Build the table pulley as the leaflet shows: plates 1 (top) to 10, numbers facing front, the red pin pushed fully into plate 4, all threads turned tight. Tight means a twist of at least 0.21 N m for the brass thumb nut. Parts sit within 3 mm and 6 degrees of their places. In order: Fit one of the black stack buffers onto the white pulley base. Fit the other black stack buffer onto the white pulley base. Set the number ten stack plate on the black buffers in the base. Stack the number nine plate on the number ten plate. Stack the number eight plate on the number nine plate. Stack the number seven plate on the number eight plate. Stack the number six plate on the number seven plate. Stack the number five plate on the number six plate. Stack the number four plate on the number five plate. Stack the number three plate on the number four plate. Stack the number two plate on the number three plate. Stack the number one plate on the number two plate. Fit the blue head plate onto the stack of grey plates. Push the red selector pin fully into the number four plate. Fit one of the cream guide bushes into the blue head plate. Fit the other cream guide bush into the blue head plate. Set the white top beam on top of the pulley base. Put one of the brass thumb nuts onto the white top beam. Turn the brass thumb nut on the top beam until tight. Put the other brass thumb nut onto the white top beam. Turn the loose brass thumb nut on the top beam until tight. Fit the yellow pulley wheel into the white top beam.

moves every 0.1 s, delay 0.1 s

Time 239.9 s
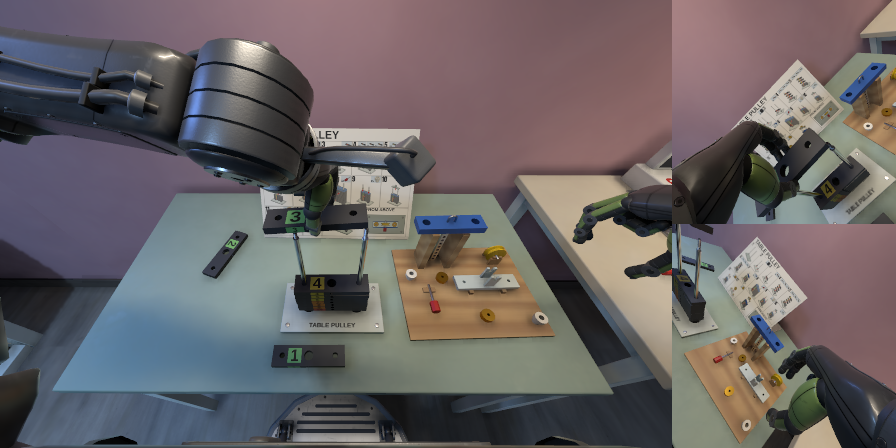C548 R600575304499600500459500591052t515513624i524580625m507581625r490540566l479539560e632556217 L495565316497600505483504402035t514480624i523429626m506433626r490457556l478458551e416519303 E500549

hold
L499497499
hold
L500497499500500501500
L502496498503500505500
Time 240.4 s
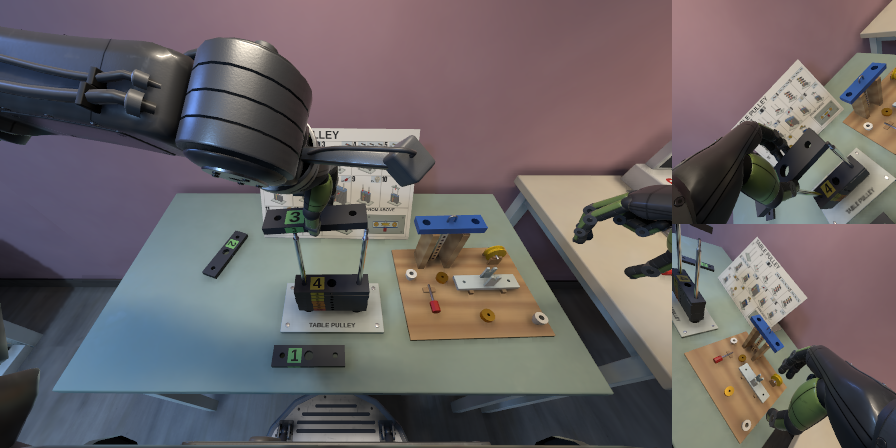C548 R600575304500600500459500591052t515513624i524580625m507581625r490540566l479539560e632556217 L495565315496600505483504402035t514480624i523429626m506433626r490457556l478458551e417519303 E500549

L505496498505500508500
L512499497504500507500
L515504496
L510510497
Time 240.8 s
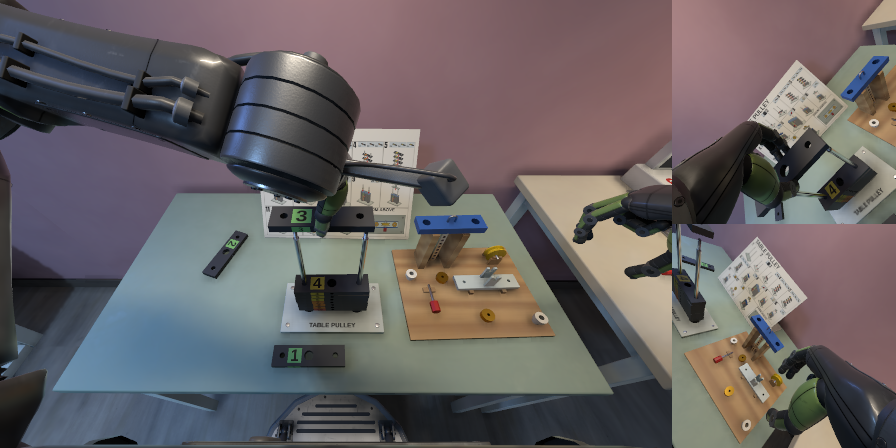C548 R600575304499600500459500591052t515513624i524580625m507581625r490540566l479539560e632556217 L499565314488599510482507402035t514480624i523429626m506433626r490457556l478458551e426515305 E500549

L503514499
L499514499
L499511499t501469491i499516496
L499505499
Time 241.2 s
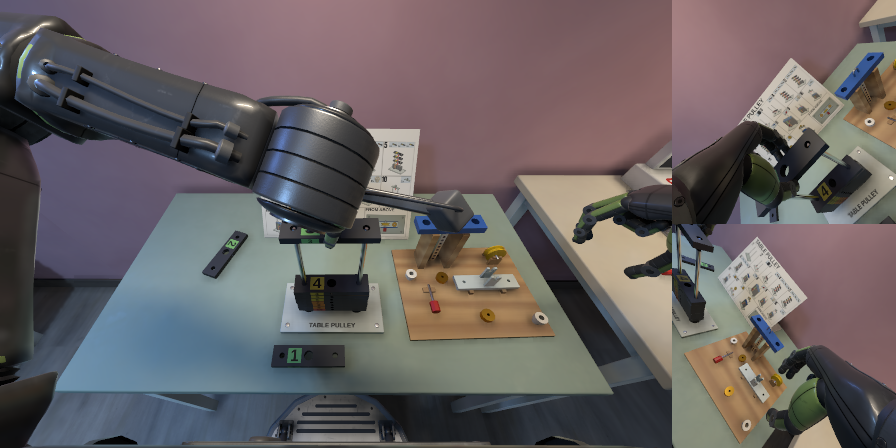C548 R600575304500600500459500591052t515513624i524580625m507581625r490540566l479539560e632556217 L500572314488599510482508402035t514480624i524429626m506432626r490457556l478458551e428518307 E500549

hold
hold
L499498499
hold
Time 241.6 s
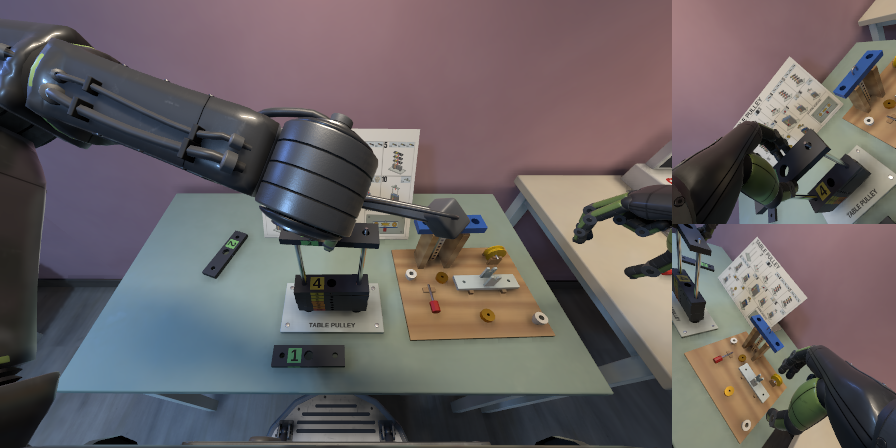C548 R600575304499600500459500591052t515513624i524580625m507581625r490540566l479539560e632556217 L500572314488599510482508402034t513480624i525430626m506432626r490457556l478458551e428518307 E500549

L500498499501498500500t504469491i498515496
L500499499502496500500
L500500500
L499501500500498500500
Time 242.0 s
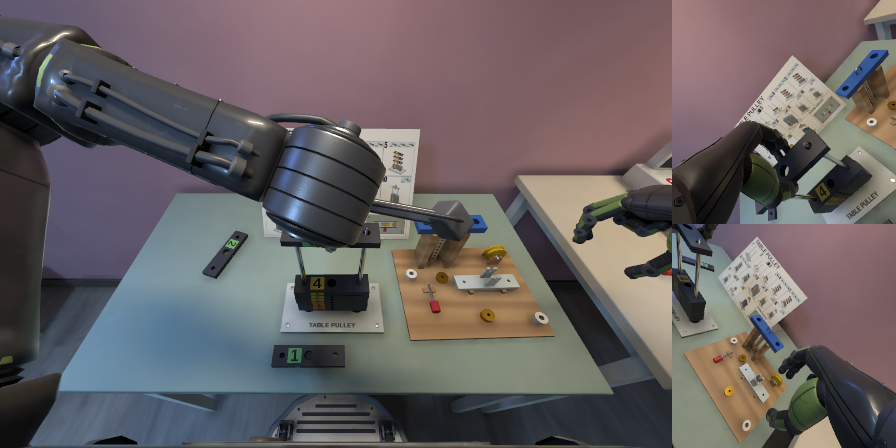C548 R600575304500600500459500591052t515513624i524580625m507581625r490540566l479539560e632556217 L501573314488599511486509401034t513480624i525430626m506432626r490457556l478458551e430518307 E500549

L499502499
L499502499
hold
hold
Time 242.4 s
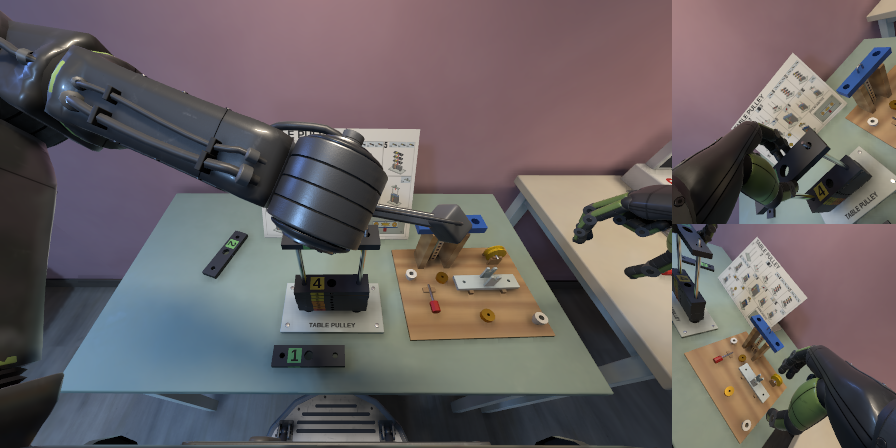C548 R600575304500600500459500591052t515513624i524580625m507581625r490540566l479539560e632556217 L501574314488599511487509401034t513480624i525430626m506432626r490457556l478458551e431519308 E500549

Lt505469491
hold
L499498500
L499503499
L499511499
L499523499e506509505
L499533499e508515508
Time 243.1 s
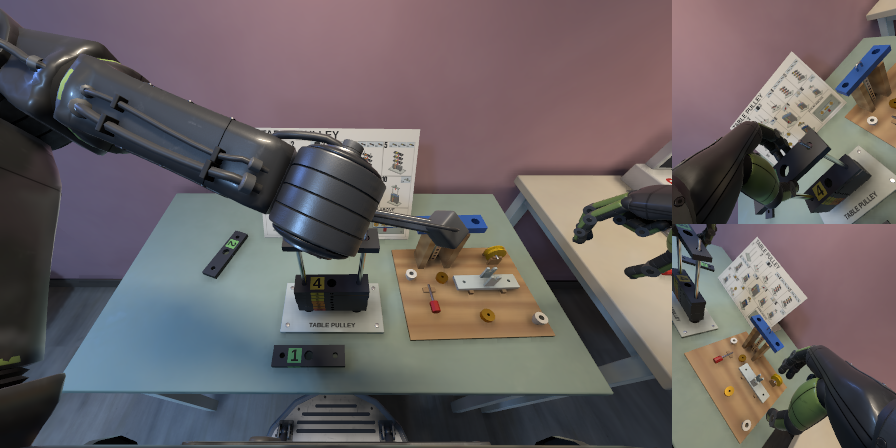C548 R600575304500600500459500591052t515513624i524580625m507581625r490540566l479539560e632556217 L501577314487599511487509401034t514480624i525430626m506432626r490457556l478458551e431520308 E500549

L499539499e509522510
L499545499e511525510
L499545498e512526509
L499540498e511524508
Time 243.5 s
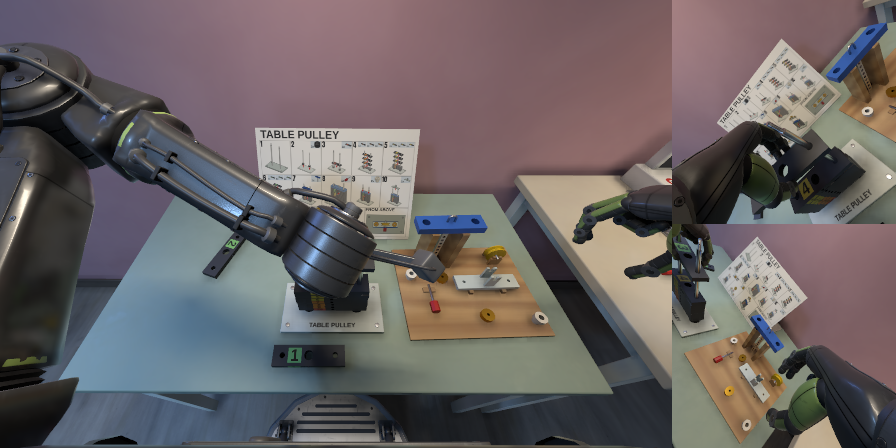C548 R600575304500600500459500591052t515513624i524580625m507581625r490540566l479539560e632556217 L501595314487599511487509401034t513480624i525430626m506433625r490457556l478458551e436531313 E500549

L499534497m500514495e508522507
L499527498e509518504
L499516498
L499509498
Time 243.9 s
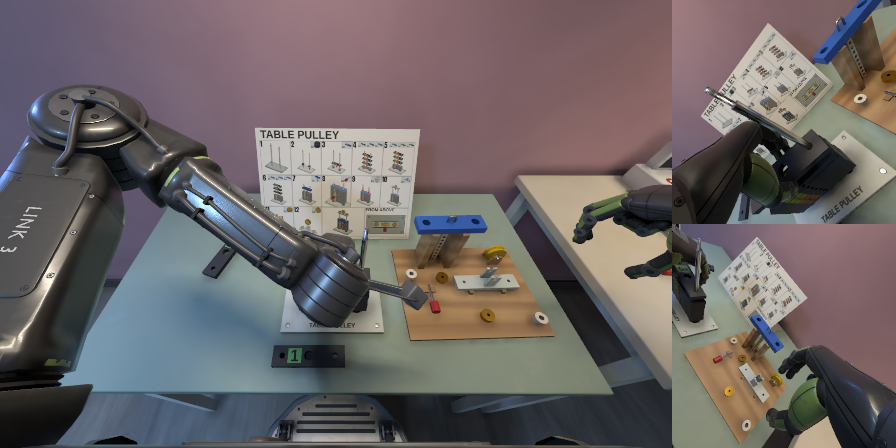C548 R600575304500600500459500591052t515513624i524580625m507581625r490540566l479539560e632556217 L501609314487599511487509401034t513480624i525429626m506433626r490457556l478458551e438538315 E500549

Lt504470491i497516495m499516493
hold
hold
L499499499t502484497i499509498m500508497
Lt501500500i501500500m501500500
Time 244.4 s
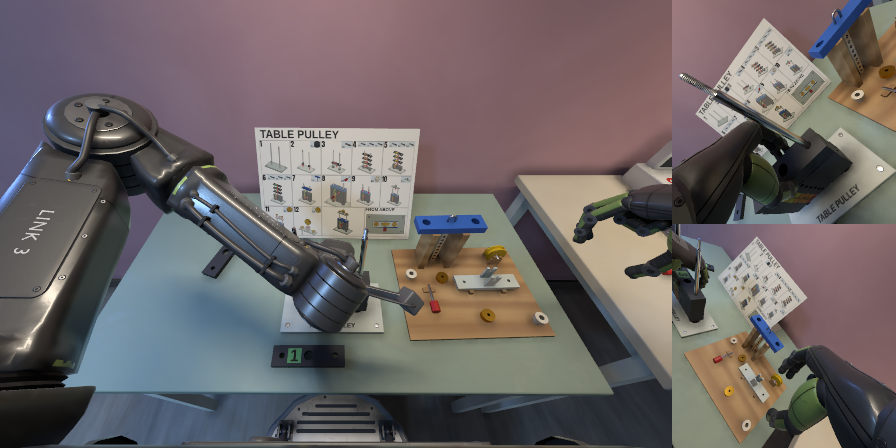C548 R600575304499600500459500591052t515513624i524580625m507581625r490540566l479539560e632556217 L501610314488599511487509401034t513479624i524429625m506432626r490457556l478458551e438539315 E500549

Lt500502500i501498500m500498500
Lt500504500i500496500m500496500
Lt500509500i499491500m500488499r500501502l500501501
L499499499t501509500i499491500m500487499r500504504l501502505
